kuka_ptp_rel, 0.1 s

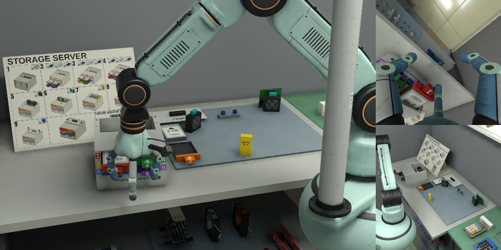R joints -54 39 93 -9 45 -22, 334 435 104, 5 -2 -100, 15 99 -1, 96, tips 0 -56 147, 48 28 146, -49 28 147. Torso joints 317. Base. Camera -543 1053 763, 67 -61 -43, -66 -75 2

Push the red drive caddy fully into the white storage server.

PTP_REL {A1 0.56, A2 -0.04, A3 -0.35, A4 0.25, A5 0.61, A6 -0.33}
GRIP(95.9)
